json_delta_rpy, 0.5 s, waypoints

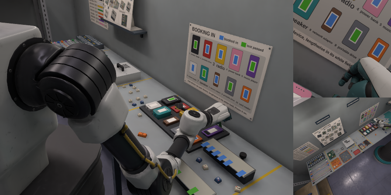R 608 -433 70, 58 -31 -76, 58 -51 64, 10, tips 15 29 125, 15 64 126, 6 43 74, -10 41 66, -22 39 60. Base. Camera -279 -400 634, 83 28 -49, 32 -95 1

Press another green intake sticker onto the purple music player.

{"arm": {"position": {"x": -20.8, "y": 16.3, "z": -7.9}, "rotation": {"roll": 4.4, "pitch": 4.4, "yaw": 0.2}, "thumb": {"thumb_x": 0.1, "thumb_y": 0.0, "thumb_z": 0.0}, "index": {"index_x": -0.1, "index_y": 0.0, "index_z": 0.0}, "middle": {"middle_x": -0.1, "middle_y": 0.1, "middle_z": -0.5}, "ring": {"ring_x": 0.0, "ring_y": 0.0, "ring_z": 0.1}, "little": {"little_x": 0.1, "little_y": 0.0, "little_z": 0.1}}}
